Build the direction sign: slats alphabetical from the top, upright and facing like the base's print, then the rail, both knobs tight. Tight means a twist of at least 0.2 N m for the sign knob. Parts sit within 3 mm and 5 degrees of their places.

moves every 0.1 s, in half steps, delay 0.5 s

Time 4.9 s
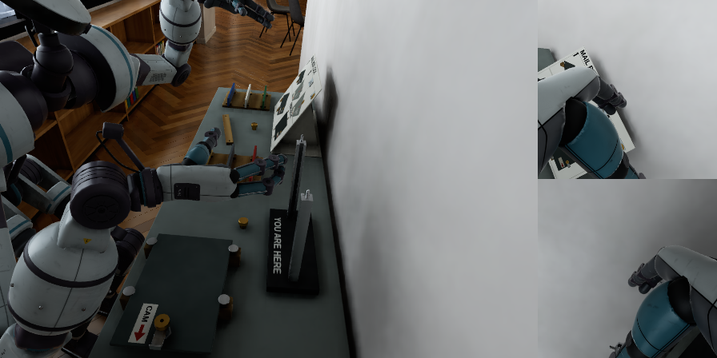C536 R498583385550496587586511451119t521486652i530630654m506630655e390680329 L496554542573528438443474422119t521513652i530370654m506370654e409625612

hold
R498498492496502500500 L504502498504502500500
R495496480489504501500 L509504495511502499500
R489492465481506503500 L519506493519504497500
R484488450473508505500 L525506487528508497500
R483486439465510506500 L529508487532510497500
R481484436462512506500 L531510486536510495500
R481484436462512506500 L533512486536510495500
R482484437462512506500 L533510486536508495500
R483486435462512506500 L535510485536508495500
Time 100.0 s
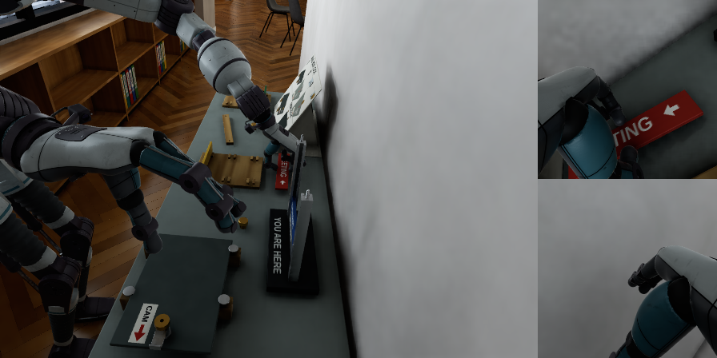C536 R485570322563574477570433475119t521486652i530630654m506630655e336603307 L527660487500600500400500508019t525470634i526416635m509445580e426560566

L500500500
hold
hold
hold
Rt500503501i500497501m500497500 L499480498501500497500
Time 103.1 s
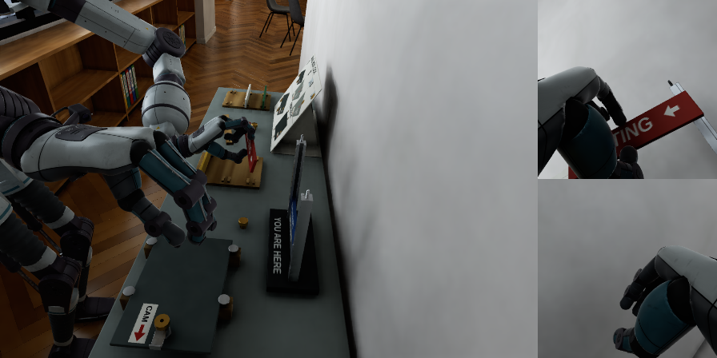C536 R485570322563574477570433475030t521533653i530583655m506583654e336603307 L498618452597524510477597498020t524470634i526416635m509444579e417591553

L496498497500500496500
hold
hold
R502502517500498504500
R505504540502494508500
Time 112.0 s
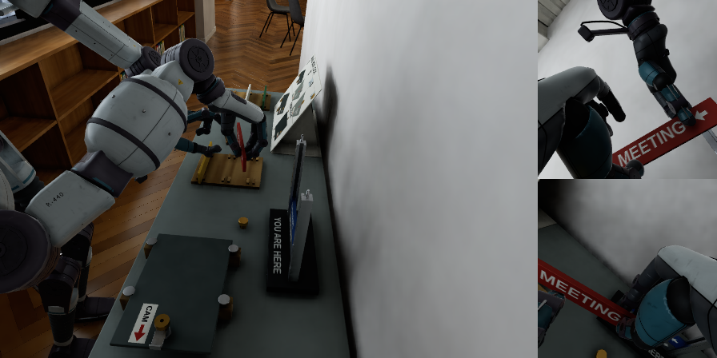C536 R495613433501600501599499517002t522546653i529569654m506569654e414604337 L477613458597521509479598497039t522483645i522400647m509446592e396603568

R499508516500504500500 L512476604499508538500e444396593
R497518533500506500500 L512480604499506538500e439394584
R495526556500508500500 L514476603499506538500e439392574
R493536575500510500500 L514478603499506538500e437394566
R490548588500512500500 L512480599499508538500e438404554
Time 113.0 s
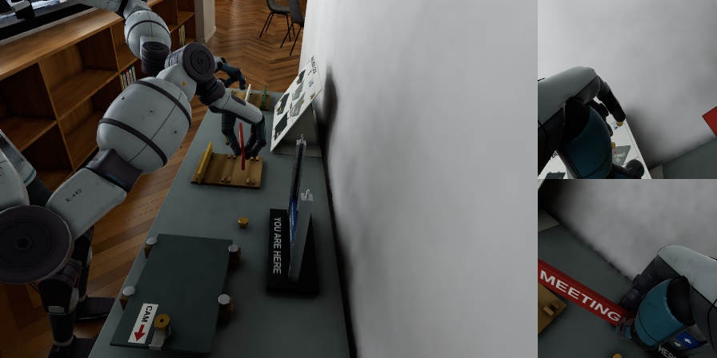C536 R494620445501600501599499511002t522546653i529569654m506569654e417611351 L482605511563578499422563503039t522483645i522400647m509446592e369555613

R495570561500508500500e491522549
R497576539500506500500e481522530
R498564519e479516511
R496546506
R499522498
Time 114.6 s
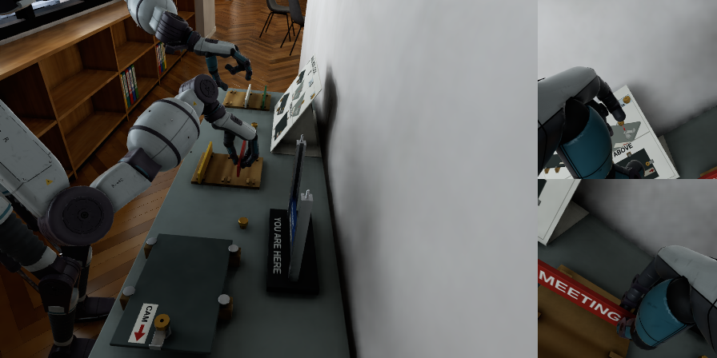C536 R491649476500600500600500496002t522546653i530569654m506569654e415623377 L483602525548588497412548505047t523488648i523394651m508446602e363545617

hold
R500506500 Lt500495501i500507501m500504500
R500518500501498497500 Lt500491501i500510501m500510500
R500528500 Lt500489501i500511500m500512500
R502530499501498497500 Lt499490500i500510500m500511500
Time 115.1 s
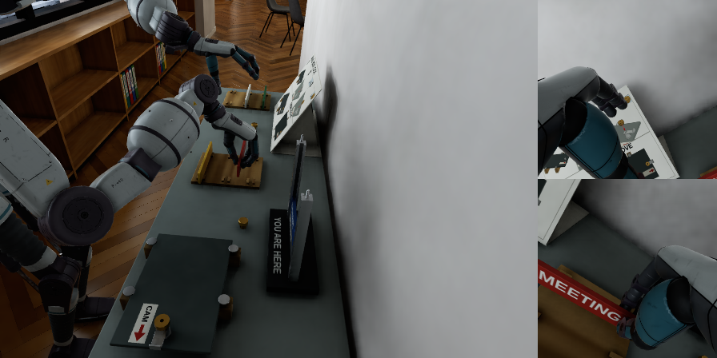C536 R491649476500600500600500496002t522546653i530569654m506569654e415623377 L483602525548588497412548506119t522513652i530371654m505374654e363545617

R502520499501498497500 Lt499490500i500510500m500511500
Lt500489500i500510500m500511500
R500502500 Lt500489500i500510500m500511500
Lt500489500i500511500m500511500
Lt500489500i500511500m500511500
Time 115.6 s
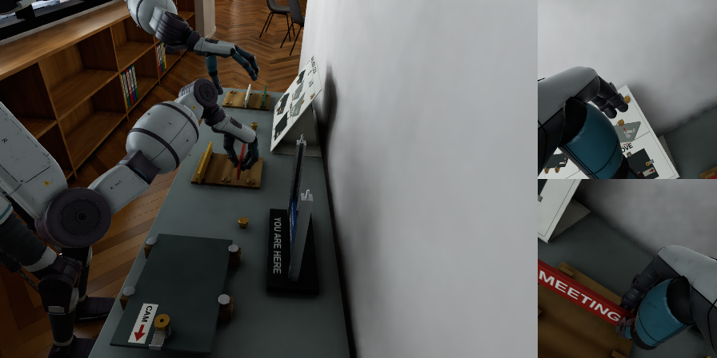C536 R491653476501600500600499497002t522546653i530569654m506569654e413624376 L483602525548588497412548506101t522503653i529383654m505382654e363545617

Lt500489500i500511500m500511500
Lt500490500i500511500m500511500
R500502500 Lt500491500i501511500m500510500
R500506500 Lt500491500i501511500m500510500
R500508500 Lt500491500i500505500m500505500
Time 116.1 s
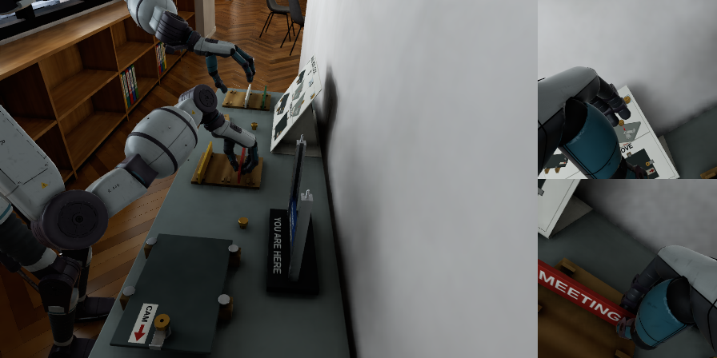C536 R491655476502600501600498497002t522546653i530569654m506569654e412624376 L483602525548588497412548505067t521487653i529399655m506400654e363545617

R500508500 Lt500491500i500504500m500505500
R500508500 Lt500499500i500503500m500501500
R500508500t503519493i499486494 Lt500501500i500501500
R500508500 Lt500498500i500501500m500501500
R500508500 Lt500497500i500502500m500501500
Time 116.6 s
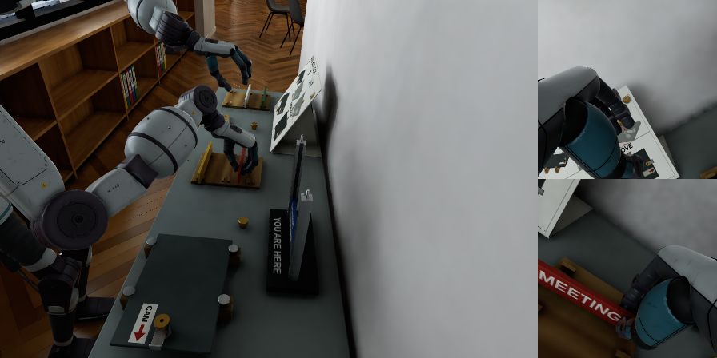C536 R491656476502600501600498497002t522546653i530569654m506569654e412624376 L483602525548588497412548505035t521472653i530417655m506416654e363545617

R500510500 Lt501494499i500504499m500502500
R500500500 Lt500498500i500499500m500501500
Li500498500
hold
hold
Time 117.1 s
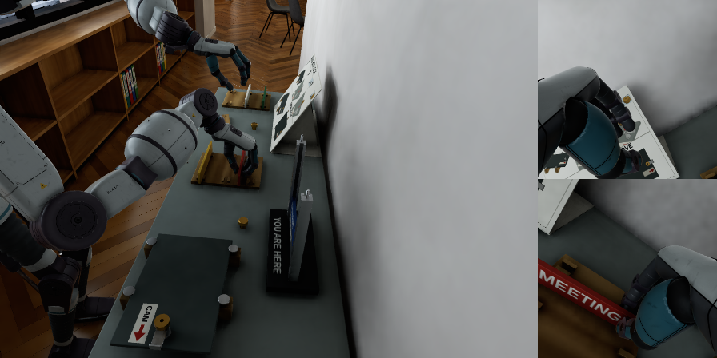C536 R491658476502600501600498497002t522546653i530569654m506569654e411625376 L483602525548588497412548506027t521467653i530420655m506419654e363545617

hold
hold
Rt502515495i499489496m501495498
Rt501505499i500496499m500498500
Rt500499500i500501500m499500500
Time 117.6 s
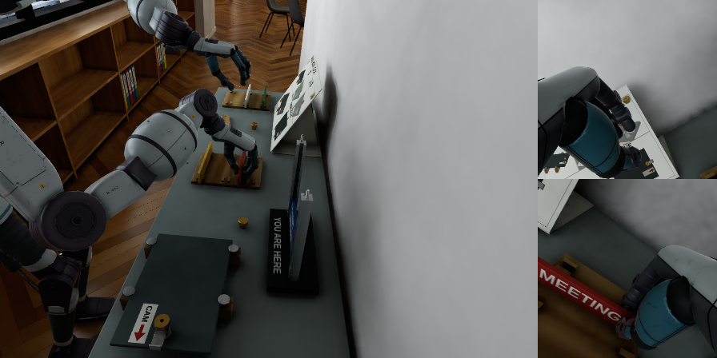C536 R491658476502600501600498497002t522546653i530569654m506569654e411625376 L483602525548588497412548506024t522464653i530420654m506420654e363545617

Rm500501500
hold
Rt500500499i500501500m500501500
Rt500497500i500503500m500503500
Rt500493500i500508500m500508500
Rt500490500i500509500m500510500
Rt500493500m500507500
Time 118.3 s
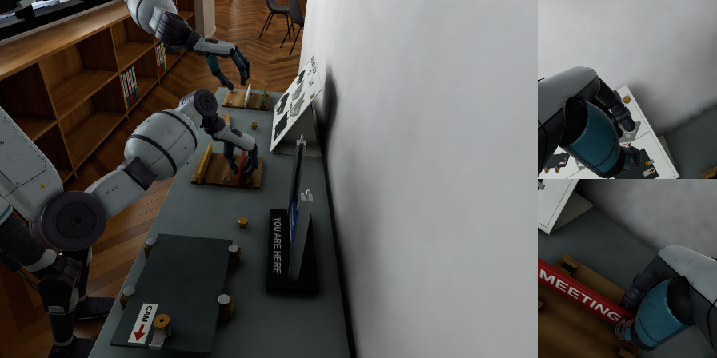C536 R491658476502600501600498497006t522544653i530571654m506571655e411625376 L483602525548588497412548505024t522464653i530420654m506420654e363545617

hold
hold
hold
hold
R500484500
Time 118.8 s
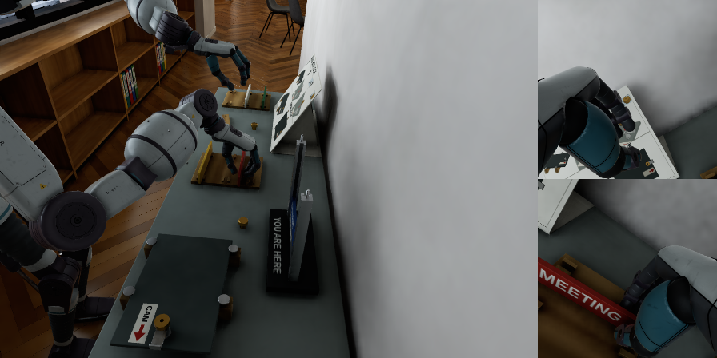C536 R491658476502600501600498497024t521535653i530580654m505580655e411625376 L483602525548588497412548506024t522464653i530420654m506420654e363545617

R499468498
R500458500
R499456498
R499438494e521484496
R499422480499500498500e524480486
R499422449e514478461
R497436419498502496500e501482435
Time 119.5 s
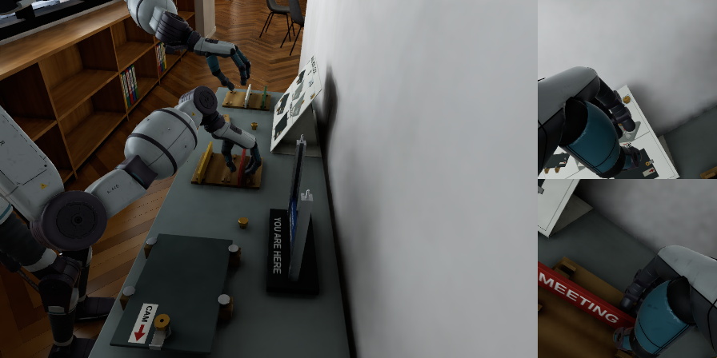C536 R491654476502600501600498497026t521534653i530581654m506581655e412624376 L483602525548588497412548506024t522464653i530420654m506420654e363545617

R497446396499502494500e488480414
R495458388499502494500e479478405
R497462387499504494500e473474402
R498462389499504494500e471470403
R498462389497502495500e468466402
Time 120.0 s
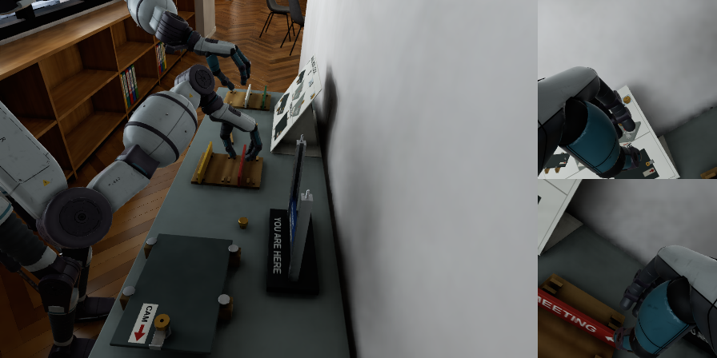C536 R491637469503600501600497497026t521534653i530581654m506581655e416620369 L483602525548588497412548505024t522464653i530420654m506420654e363545617

R497462387497502495500e464462402 L501502497
R499462386498504492500e459456402 L504510487500500504500
R497466387498504492500e455450402 L506522472501500511500
R499468386498504492500e450444402 L512538453503498519500
R501466387497504490500e444438403 L517550440501498524500
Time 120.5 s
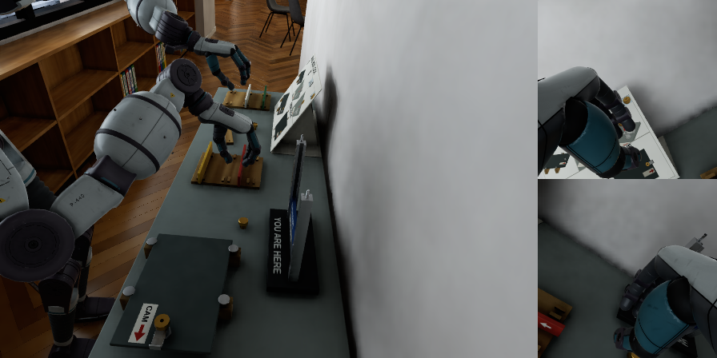C536 R490626441510599500599490495026t521534653i530581654m506581655e409613344 L483602525548588497412548506024t522464653i530420654m506420654e363545617

R502470385497504490500e438432404 L520562429502498530500
R502472385498504487500t500499500i500502500m500502500e434422405 L520564425502498530500
R502474385497506486500e431414407 L521564422502500530500
R502476385497506486500i500502500e429402413 L519566423502500530500
R504476388499506485500e430392419 L519564430503498528500
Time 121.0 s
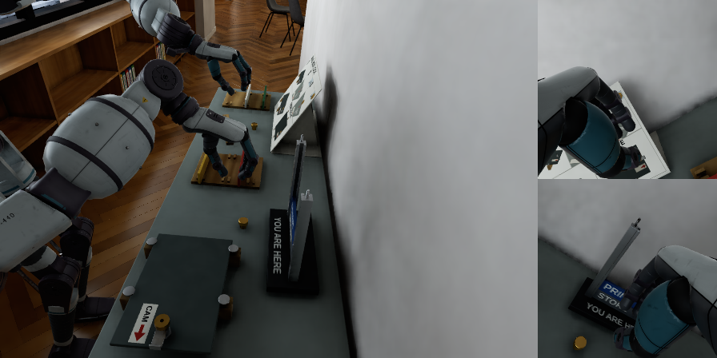C536 R490616412518598498598482493026t521534653i530581654m506581655e396600318 L485608518540592498408540505024t522464653i530420654m506420654e374547613

R504480393499506485500e434384428 L517566436502498526500
R505486412497506486500e450398445 L511558456503500519500
R505486435498504487500e466414463 L508542476501500511500
R502492447498504492500e478416471 L504536489
R502492450498504492500e495386471 L502536490499500503500
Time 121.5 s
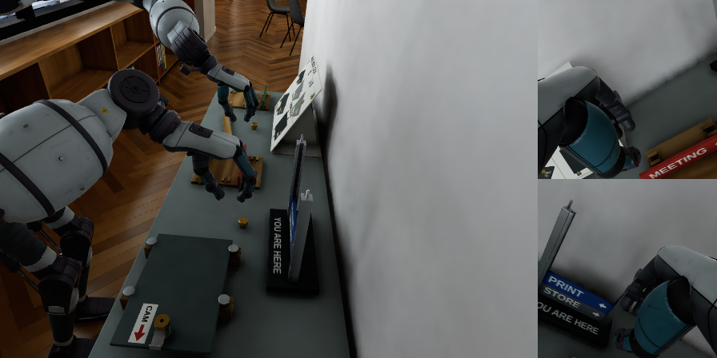C536 R491608383529596495595471489029t521534653i530583654m506583655e379576295 L489625498514599499401514505024t522464653i530420654m506420654e399552598

R503490453497502490500e515348477 L502530490499500503500
R504494455498502492500e530330489 L502526495
R505494453498502492500e527348500 L504518498e501506497
R504494451500504491500 L502516499500500500500e502508495
R504492446499504489500 L499516498
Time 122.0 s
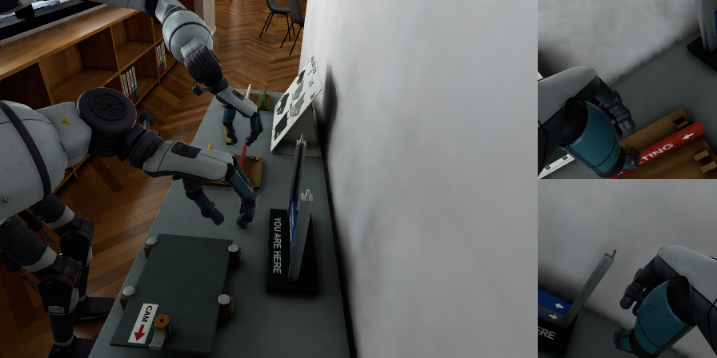C536 R493605364538592492591461486029t521533653i530583654m506583655e371550284 L491638490502600500400502504024t522464653i530420654m506420654e407557589

R503492436498504487500 L499510498
R508492413496506484500
R511492398496508479500 L500502500
R513490393496508479500
R510494405497508481500
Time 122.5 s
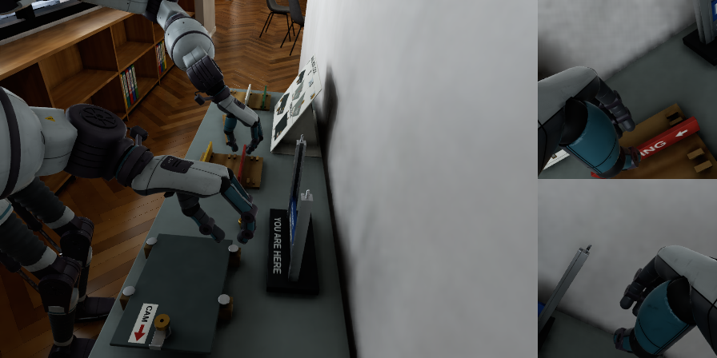C536 R494603351546588491587453484029t521533653i530583654m506583655e376516283 L491644489500600500400500504024t522464653i530420654m506420654e408559588

R507494429497506486500
R503498458497504490500
hold
R501500497
R501500502
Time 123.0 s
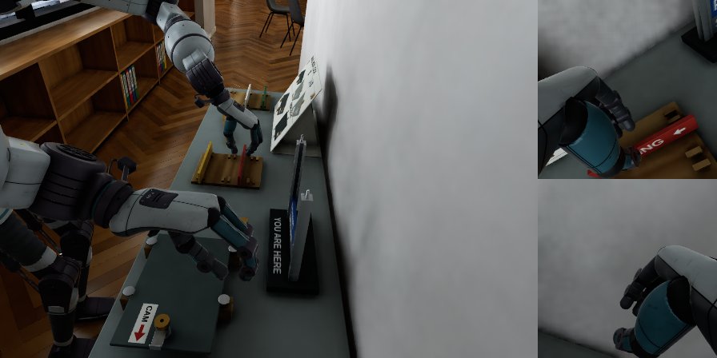C536 R497600327558580486578440481029t521533653i530583654m506583655e373502285 L491645489500600500400500504024t522464653i530420654m506420654e408560587

hold
L500506500t500498500i500503500m500502500
L503518501t500496500i500502500m500501500
L504534503501502502500t500499500i500501500
L504544503t500498500i500501500m500501500
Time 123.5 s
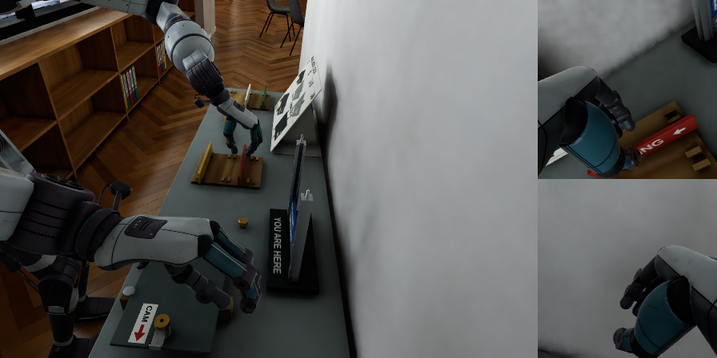C536 R498599320563576483574435480029t521533653i530583654m506583655e372502285 L491645489500600500400500504024t522464653i530420654m506420654e408560588

L503546501t500501500
L501538502e501516493
L498526501e502508495
hold
hold
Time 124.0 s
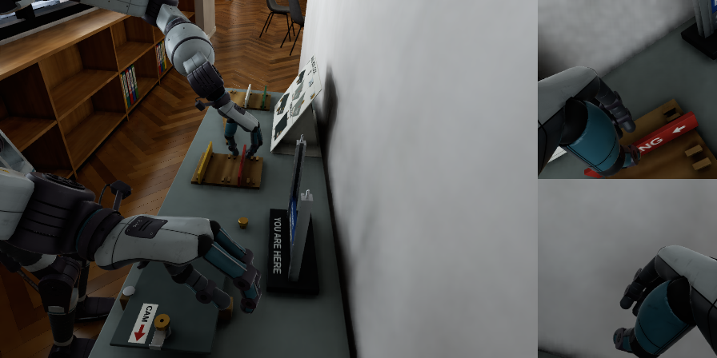C536 R498599320562576483574435480029t521533653i530583654m506583655e372502285 L492649489499600500400499505020t522462653i530421655m506421654e408563586

L500500500
Lt500497500i500503500m500503500
Lt500495500i500505500m500505500
Lt500495500i500505500
Lt500495500i500505500m500505500
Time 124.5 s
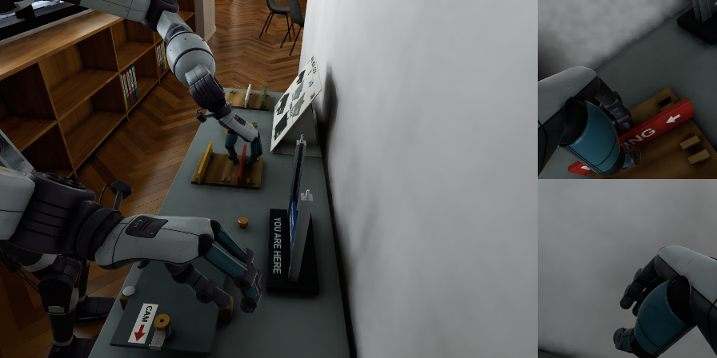C536 R498599320562576483574435480029t521533653i530583654m506583655e372502285 L492656489499600500400499505020t522462653i530422655m506422654e408565585

Lt500495500i500505500m500505500
Lt500495500i500505500m500505500
Lt500499500i500501500m500501500
Lt500494498i500503498m500501499
Lt501489496i499507497m500502498
